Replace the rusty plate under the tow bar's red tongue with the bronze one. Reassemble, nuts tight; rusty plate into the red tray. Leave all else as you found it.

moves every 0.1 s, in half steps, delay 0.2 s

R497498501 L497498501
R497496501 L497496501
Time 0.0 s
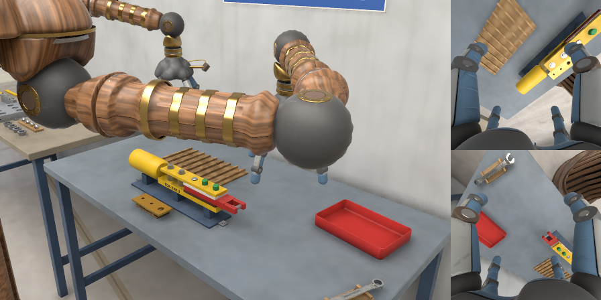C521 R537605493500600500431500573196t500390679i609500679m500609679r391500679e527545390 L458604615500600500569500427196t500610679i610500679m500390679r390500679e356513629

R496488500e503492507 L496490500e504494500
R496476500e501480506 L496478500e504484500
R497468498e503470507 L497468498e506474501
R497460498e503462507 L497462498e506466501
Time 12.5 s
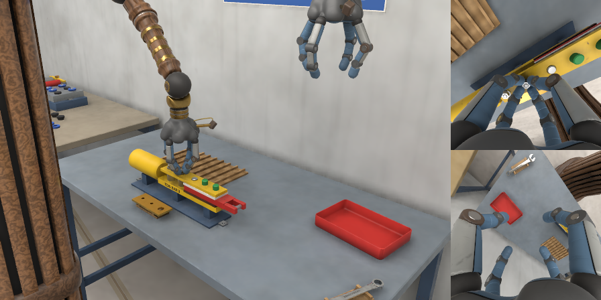C521 R564548509500600500430500572102t500439679i561500679m500561679r439500679e556488405 L464645576500600500589500454015t500517679i517500679m501483680r482500679e412506636

L497498501500394500500i484500491r517500490
L497498501501394498500
L497500501503394499500m497519489
L497500501502394501500
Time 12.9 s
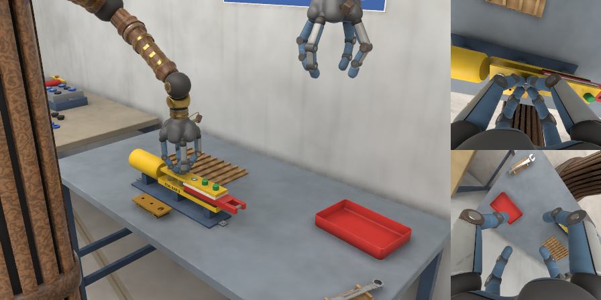C521 R564548509500600500430500572102t500439679i561500679m500561679r439500679e556488405 L464645576500600500591500542012t500516679i515500678m501484679r483500678e394525636

L497498501500394500500
L498498499500394500500
L498500499501394498500
L497500501501394498500
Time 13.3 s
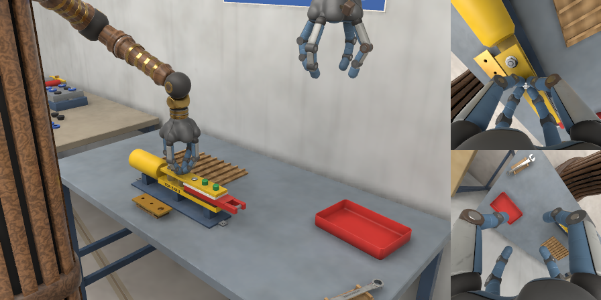C521 R564548509500600500430500572102t500439679i561500679m500561679r439500679e556488405 L464645576500600500531500595012t500515678i515499678m501484679r483500678e382541631

L499498502500394500500
L499500502502394501500
L499500502503394499500i484502491m496519489r516499491
L499500502501394498500
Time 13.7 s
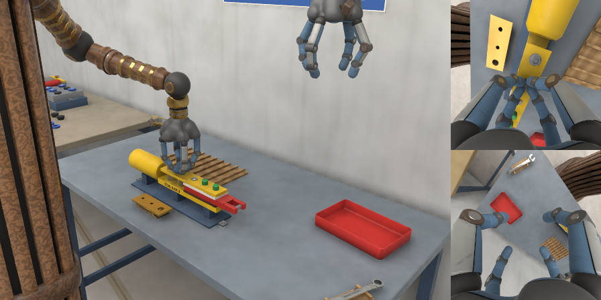C521 R564548509500600500430500572102t500439679i561500679m500561679r439500679e556488405 L464645576500600499460501592012t500515678i515499678m501484679r484500678e373554624

L499500502500394500500m495520488
L499500502502394501500
L499500502503394499500
L499500502503394499500
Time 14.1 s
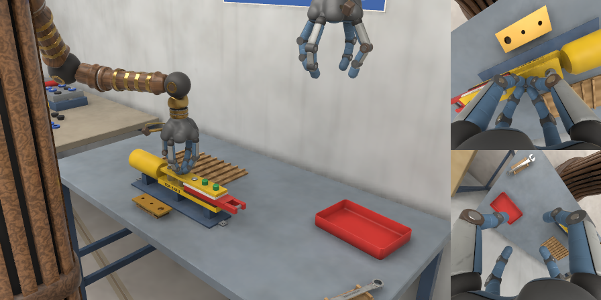C521 R564548509500600500430500572102t500439679i561500679m500561679r439500679e556488405 L464645576499600499403500523012t500516679i516500679m501484679r484500678e364574604

L498500503503394499500
L496500502503394499500
L496500502502394501500m494519489r515498492
L496500502500394500500
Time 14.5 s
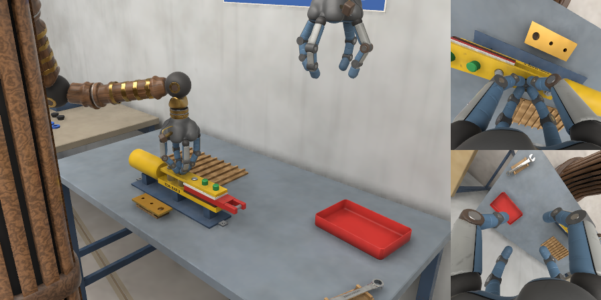C521 R564548509500600500430500572102t500439679i561500679m500561679r439500679e556488406 L464645576500600499417499445012t500516679i516500679m501484679r484500678e361587583

L496500502503394499500
L496500502503396499500
L496500502502396501500
L497500501502394501500
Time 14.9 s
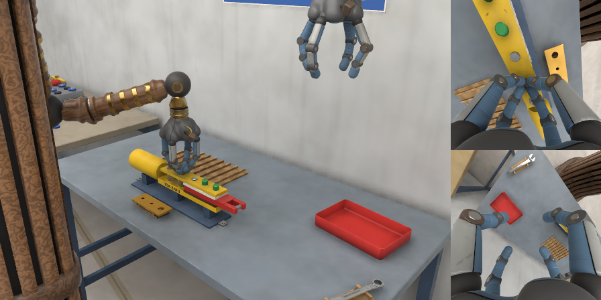C521 R564548509500600500430500572102t500439679i561500679m500561679r439500679e556488406 L464645576500600499474499403012t500516679i515500679m501485679r484501678e362594566

L497500501502396501500
L496500500502400501500
L496500500502402501500
L496500500502402501500
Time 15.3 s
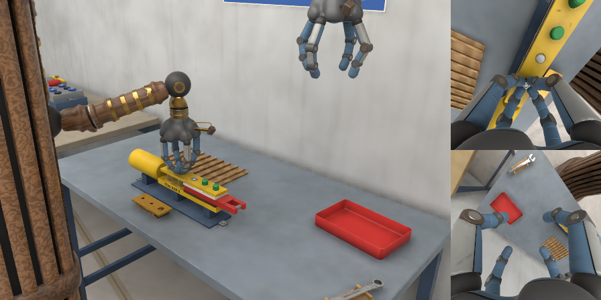C521 R564548509500600500430500572102t500439679i561500679m500561679r439500679e556488406 L464645576500600499552499415012t500516679i515500678m500485679r483501679e365597553

L496500500501404498500e511502476
L497500501501404498500
L497500501500426500500
L498500499500466500500t500487492i486502491r517497490
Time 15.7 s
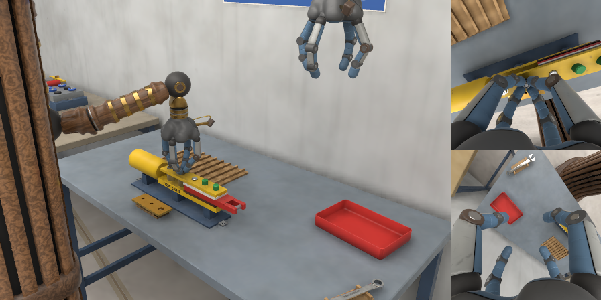C521 R564548509500600500430500572102t500439679i561500679m500561679r439500679e556488406 L464645576500600500597500474012t500516679i515500678m500485679r483501679e366597548

hold
hold
Lt500492495i491502495m494514492r511497494
Lt500496498i496501498m497507496r506499497
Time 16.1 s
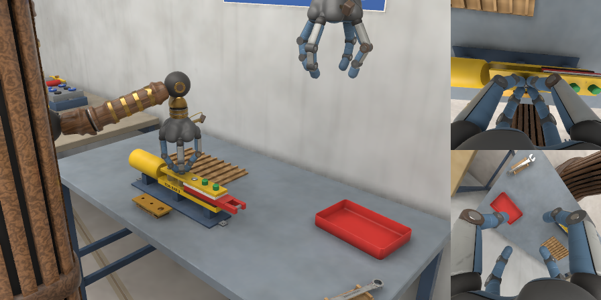C521 R564548509500600500430500572102t500439679i561500679m500561679r439500679e556488406 L464645576500600500600500508012t500516678i515500678m500484679r483500679e366598547

L496500500500504500500t500499500i499500500m500501500r501500500
L496500500500506500500t500501500i501500500m500499500r499500500e504500505
L497500501500504500500t500501500m500499500r499500500e503500507
L497500501500526500500t500502499i502500499m500498499r498500499
L496500500500564500500t500503499i502500499m500498499r498500499
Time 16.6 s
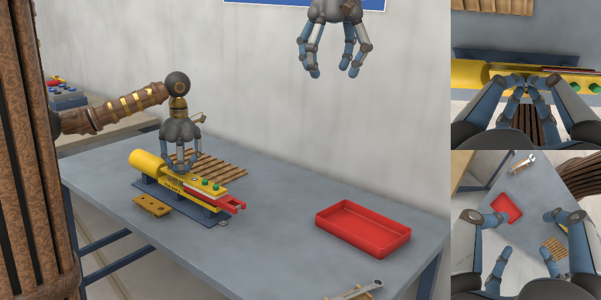C521 R564548509500600500430500572102t500439679i561500679m500561679r439500679e556488406 L464645576500600500600500505016t500517679i517499679m500482680r481501679e366597548

L496500500500590500500t500505500i506501500m500494499r495499499
L497498501500600500500m500495500r495499500
L498498499498602499500r497499501e495494530
L496500500498604499500
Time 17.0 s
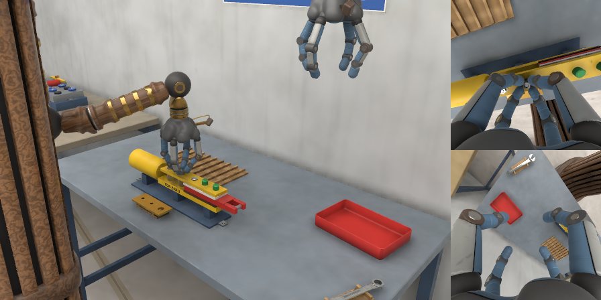C521 R564548509500600500430500572102t500439679i561500679m500561679r439500679e556488406 L464645576500600500593500463021t500521678i519499678m500480679r479501678e365597551

L496500500501606498500r501500500e489488557
L497500501499606497500
L497498501498606499500
L497498501500606500500
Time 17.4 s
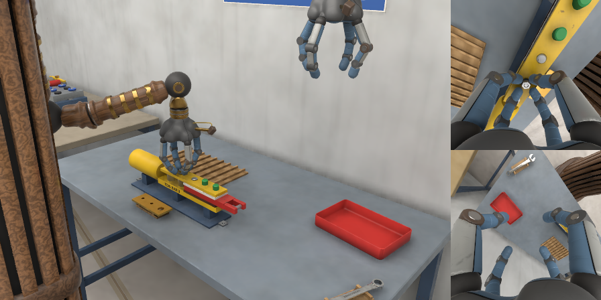C521 R564548509500600500430500572102t500439679i561500679m500561679r439500679e556488406 L464645576500600500528500404027t500523679i523500679m500477679r476500679e362594566

L497500501500606500500
L496500500497606501500
L496498500497606501500
L497498501498606499500
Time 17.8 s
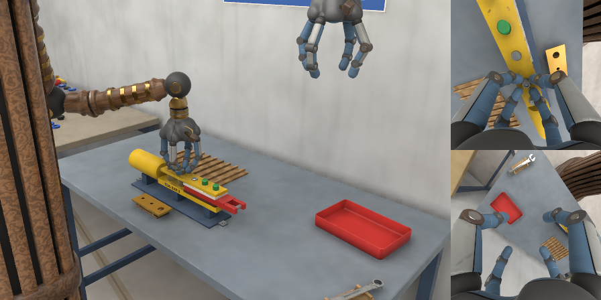C521 R564548509500600500430500572102t500439679i561500679m500561679r439500679e556488406 L464645576500600501458501409027t500523679i523500679m500477679r477500679e361587583

L497500501498606499500
L497500501497606501500
L496498500497604501500
L496498500498594499500e525446557
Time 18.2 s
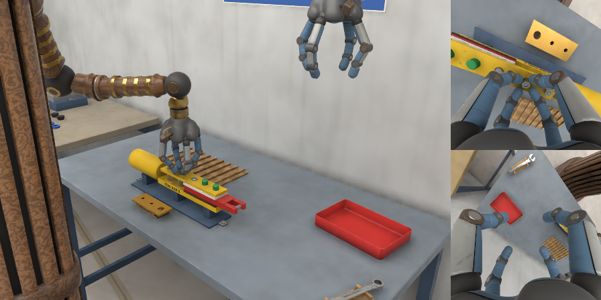C521 R564548509500600500430500572102t500439679i561500679m500561679r439500679e556488405 L464645576500600501402500480027t500523679i523500679m500477679r477500679e365571608

L496500500498586499500
L496498500500588500500
L496498502500598500500
L497498501499604502500
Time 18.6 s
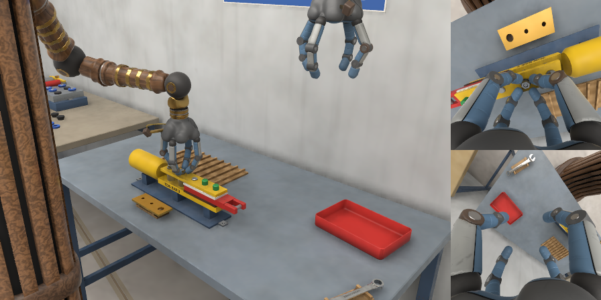C521 R564548509500600500430500572102t500439679i561500679m500561679r439500679e556488405 L464645576500600501413500550027t500523679i523500679m500477679r477500679e372558621

L497500501499606502500
L497500501498606499500
L497498501498606499500
L496496500499606502500
